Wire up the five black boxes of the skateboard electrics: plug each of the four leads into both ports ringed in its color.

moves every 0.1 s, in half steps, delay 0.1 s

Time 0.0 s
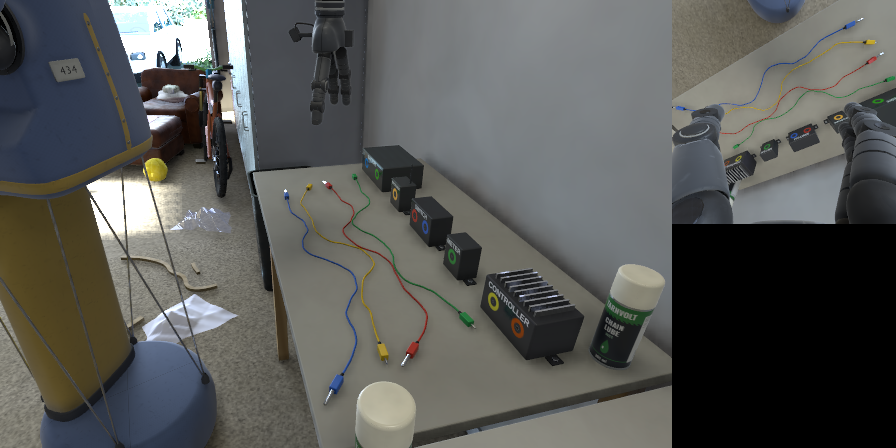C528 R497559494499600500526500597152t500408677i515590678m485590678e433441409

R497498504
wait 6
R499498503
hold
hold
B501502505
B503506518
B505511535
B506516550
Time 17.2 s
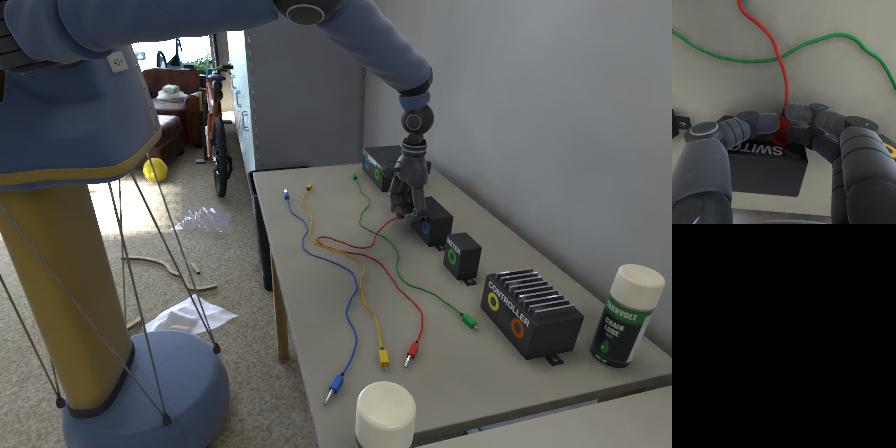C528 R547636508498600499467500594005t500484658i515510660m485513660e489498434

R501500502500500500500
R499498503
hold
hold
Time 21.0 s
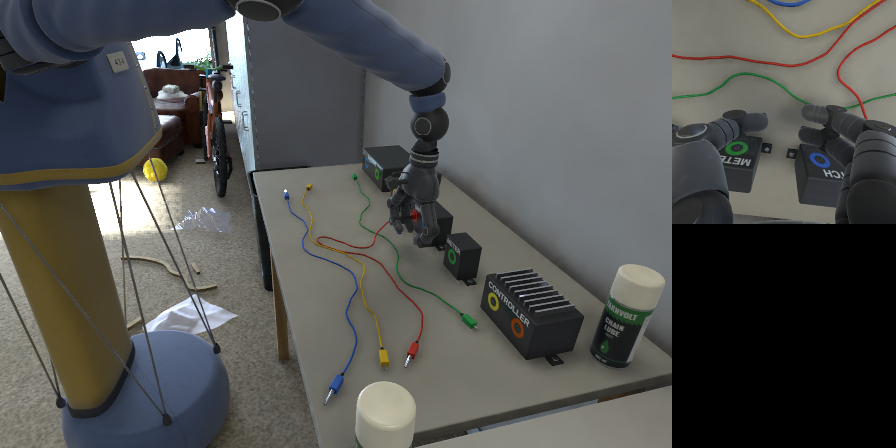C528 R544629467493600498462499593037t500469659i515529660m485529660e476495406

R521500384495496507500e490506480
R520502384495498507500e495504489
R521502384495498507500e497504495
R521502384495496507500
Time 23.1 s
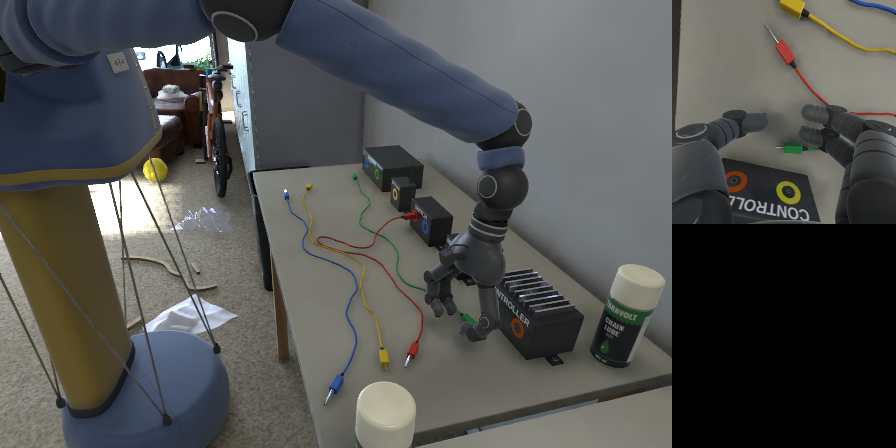C528 R555636406481598491457500590037t500469659i515529660m485529660e473500398

hold
hold
hold
R509498509499502503500t500504500i500495500m500495500
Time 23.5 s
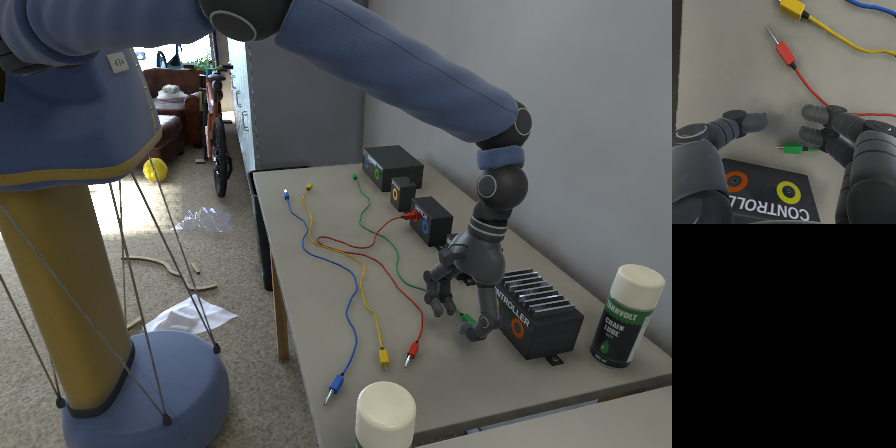C528 R555636405482598491457500590037t500469659i515529660m485529660e473500398

R523502515496504506500
R538506521494504510500t500504500i500495500m500495500
R545508526495506512500t500500499i500499499m500499499
R542510526496506509500t500504498i500496498m500496498
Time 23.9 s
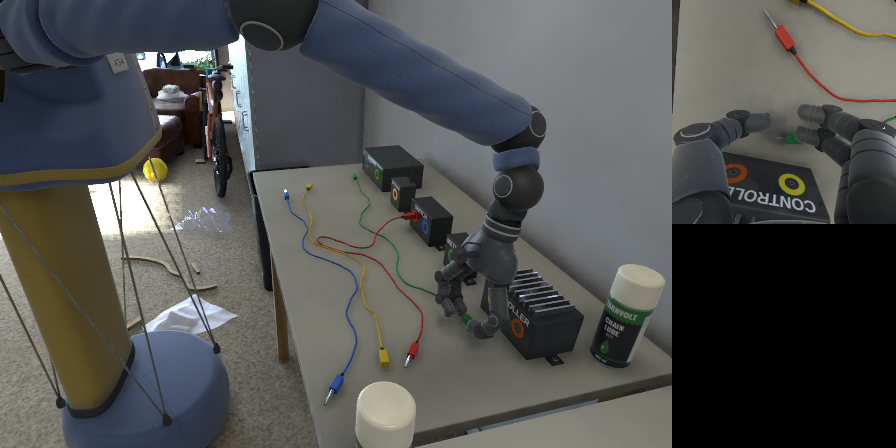C528 R561637408476596490459500591028t500473659i515524660m485524660e479504408

R530514519496504506500t500499500i500499500m500499500
R514516511t500503499i500496499m500496499
R503514505t500499501i500501501m500501501
R496510502t500500501
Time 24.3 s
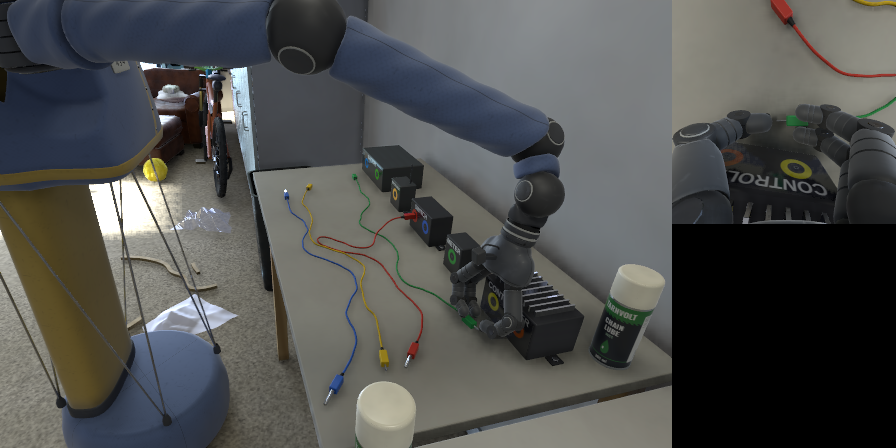C528 R567641411471595489462499592024t500475658i515522659m485522659e488515426

R496506500t500500501
hold
R496500502
hold
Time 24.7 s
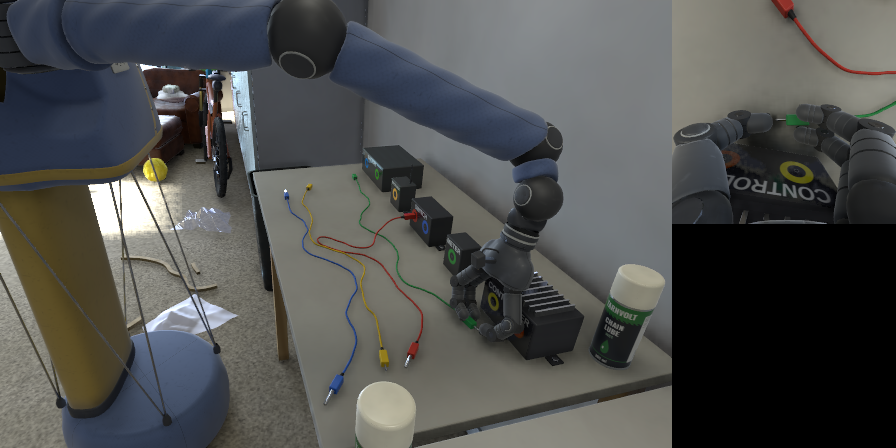C528 R567643411472595489462500592026t500475659i515523660m485523660e488516427

R495496503
R494496501
R487496497
R480496492
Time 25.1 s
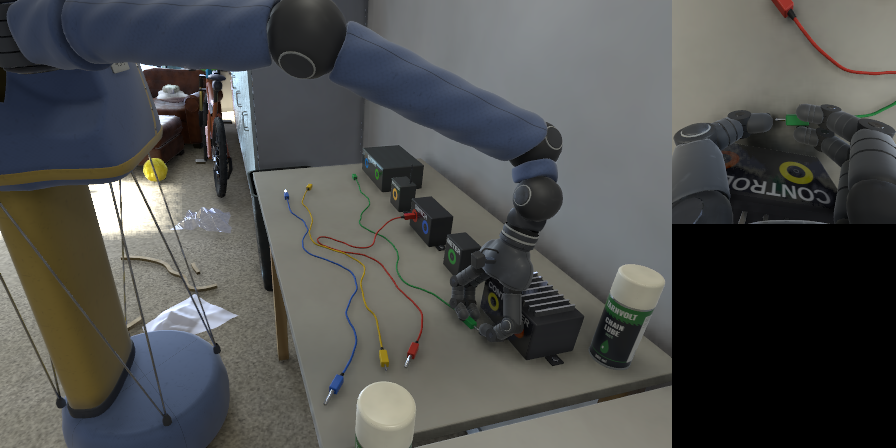C528 R567643411472595489462500592026t500475659i515523660m485523660e488516425

R471496488
R464496487
R461496484
R463496485
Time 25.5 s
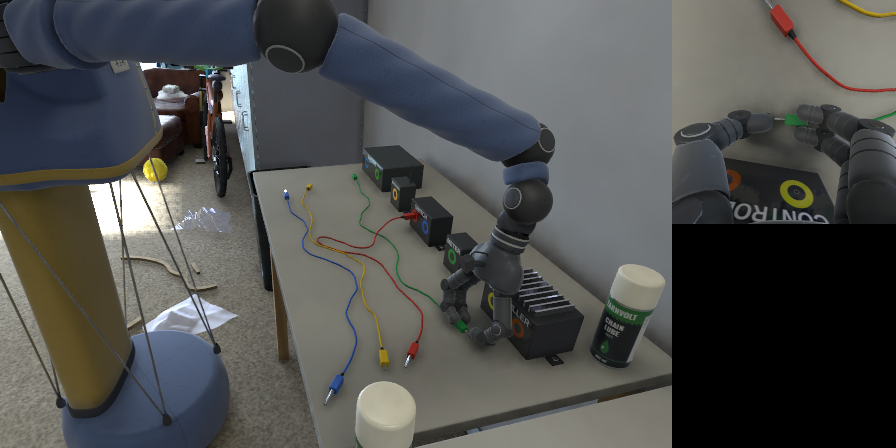C528 R560643408472595489462500592026t500475659i515523660m485523660e484511416

R469496489
R478496493
R487496497
hold
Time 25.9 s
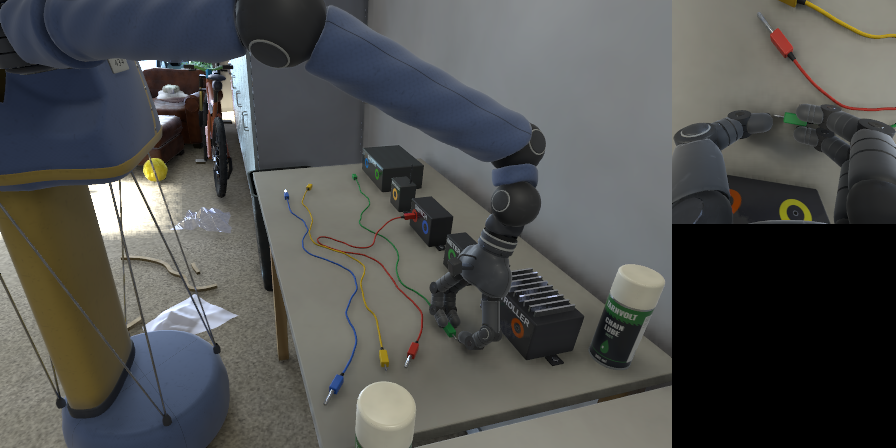C528 R556643406472595489462500592026t500475659i515523660m485523660e481509410

hold
hold
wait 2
R496496500
hold
